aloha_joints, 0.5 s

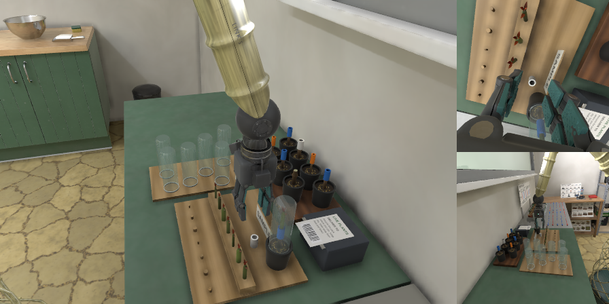R joints 135 12 -22 115 22 -20 81, 605 -470 130, 1 0 -100, 81 -58 1, 46. Torso joints 720. Base. Camera 133 -760 644, 66 51 -55, 62 -79 1
[2.355, 0.212, -0.377, 2.015, 0.387, -0.341, 1.413, 0.41, 0.720, 0.000, 0.000, 0.000]

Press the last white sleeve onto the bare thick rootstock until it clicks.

[2.310, 0.231, -0.359, 1.996, 0.399, -0.311, 1.412, 0.25, 0.720, 0.000, 0.000, 0.000]
